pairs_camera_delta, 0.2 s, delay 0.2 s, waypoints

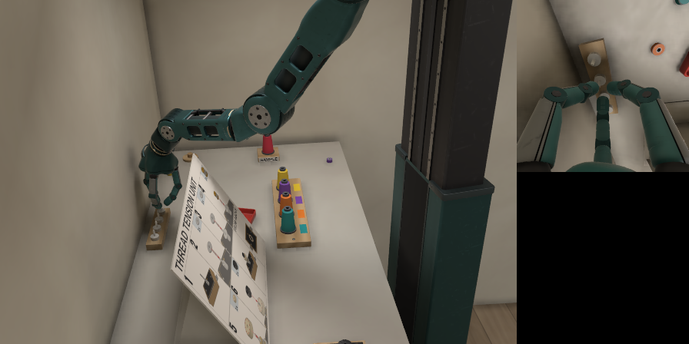R -258 76 1445, -3 90 43, 75 30 -59, 14, tips 0 -15 152, 13 8 152, -13 7 152. Base. Camera 822, -6 -88 -48

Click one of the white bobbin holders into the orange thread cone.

position x=-6 y=+10 z=+1 rotation rx=+0.0 ry=+0.5 rz=-0.1 grip=+1 thumb thumb_x=+0 thumb_y=-1 thumb_z=+0 index index_x=+0 index_y=+0 index_z=+0 middle middle_x=+0 middle_y=+0 middle_z=+0 | base forward=+0 left=+0 turn_left=+0.0
